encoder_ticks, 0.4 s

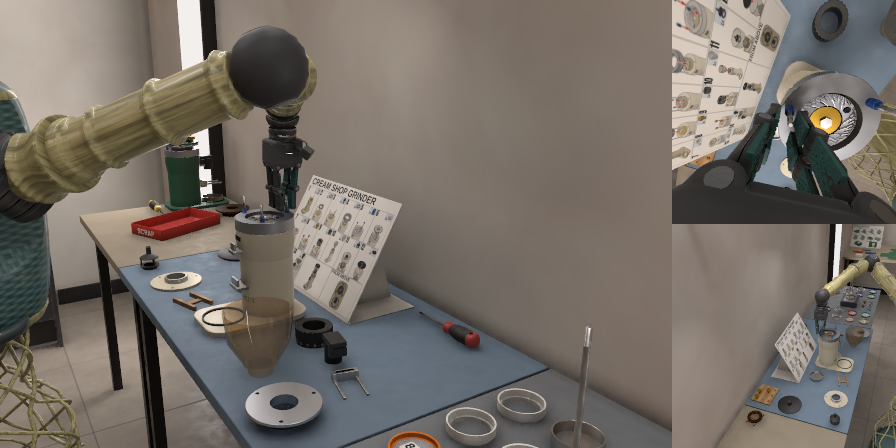R joints 142 63 41 120 -70 -76 -32, 611 -346 266, 1 6 -100, -97 23 0, 20. Torso joints 606. Base. Camera -394 -1315 594, 75 60 -27, 62 -78 -1
3658,2764,2512,3413,1249,1185,1689,20,606,0,0,2048

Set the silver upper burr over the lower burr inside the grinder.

3680,2760,2518,3405,1272,1164,1684,20,606,0,0,2048
